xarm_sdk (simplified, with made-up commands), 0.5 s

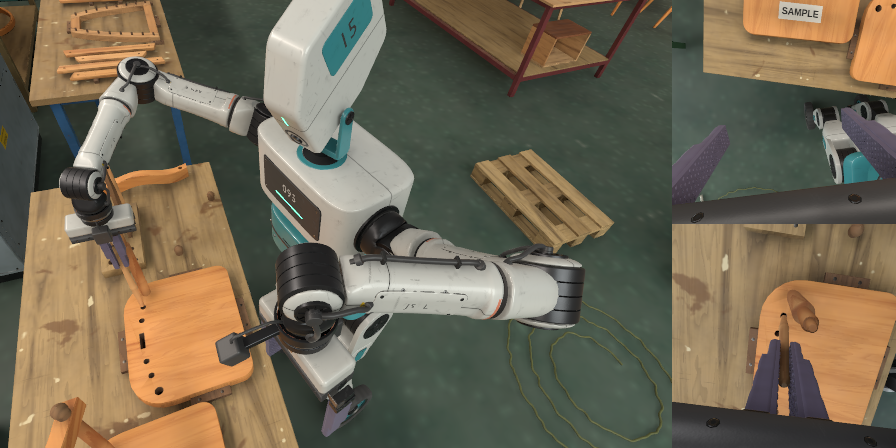R 473 -246 252, 0 0 -100, -96 28 0, 10. L 355 335 519, 0 0 -100, 0 -100 0, 128. Base. Camera 498 508 1111, -47 -48 -74, -78 62 9
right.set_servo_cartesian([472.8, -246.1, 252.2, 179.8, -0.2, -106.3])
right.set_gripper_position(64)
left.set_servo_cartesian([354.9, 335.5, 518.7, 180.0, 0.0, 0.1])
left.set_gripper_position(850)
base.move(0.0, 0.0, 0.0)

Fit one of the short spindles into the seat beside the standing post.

right.set_servo_cartesian([472.8, -247.2, 240.5, 179.8, -0.2, -106.3])
right.set_gripper_position(1)
left.set_servo_cartesian([354.8, 335.5, 518.7, 180.0, 0.0, 0.1])
